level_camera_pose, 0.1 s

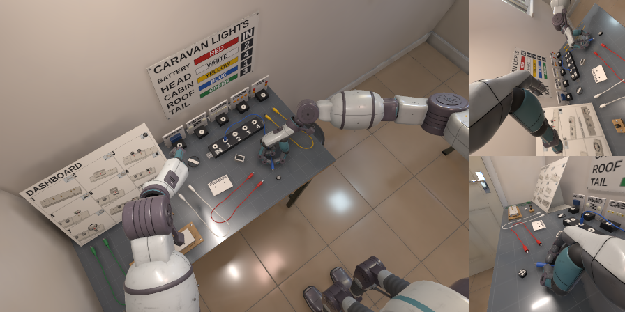R 154 1101 448, -3 80 -60, -100 0 5, 0, tips 25 43 133, 27 67 136, 9 55 82. L -202 789 280, -49 82 31, -54 0 -84, 119, tips 21 14 152, 30 -130 154, 6 -130 154. Base. Camera 1911, 0 92 40, 100 0 0
R538775362497580440400500505000t500500500i500500500m500500500 L449697320451582531446500416119t500500500i500500500m500500500 B500500500

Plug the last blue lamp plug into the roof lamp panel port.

R538765366497587451400497500001t500506498i501494497m500500498 L450697320
